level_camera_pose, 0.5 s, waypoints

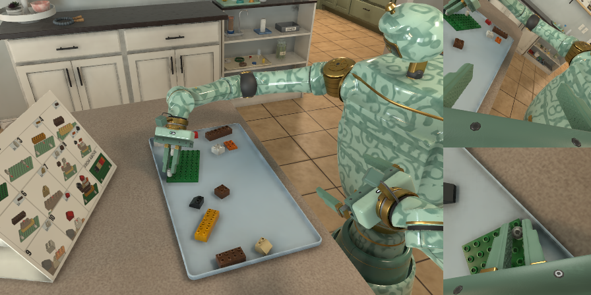R -156 668 855, -15 78 -60, -97 0 24, 15. L 251 461 566, -32 25 91, 83 -40 40, 110. Base. Camera 707, 0 57 82, 100 0 0
R461667464485578440403500524015 L563615391468525591583460540110 B500500500

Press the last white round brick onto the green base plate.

R461667464485579440403500524000
